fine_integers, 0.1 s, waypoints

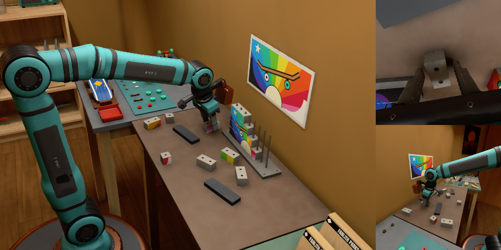R 587 -34 26, 26 0 -97, 1 100 0, 50. Camera -141 -1042 801, 45 72 -53, 85 -53 0
58721,-3442,2563,144,28801,-33,5041

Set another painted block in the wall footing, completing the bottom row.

59087,-3499,2885,212,31297,40,5041
